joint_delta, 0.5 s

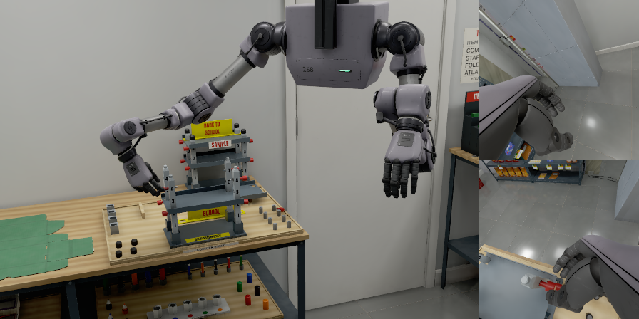R joints 14 44 73 68 -109 -35, 335 -504 1092, -70 9 -71, 58 65 -49, 29, tips 15 25 124, 22 69 126, 5 69 125, -11 40 65, -27 38 59. L joints 13 12 127 11 -102 7, 480 310 1250, 0 1 -100, -100 0 0, 38, tips 15 -21 124, 23 -73 125, 5 -73 125, -13 -74 122, -34 -74 109. Torso joints 726. Base. Camera 1741 583 1738, -83 -46 -31, -47 88 -4

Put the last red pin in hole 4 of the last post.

R402581728633478540501t500500500i500500500m500500500r500500500l500500501 L500500500500500500501t500501500i500500500m500500500r500500500l500500500 B500500500
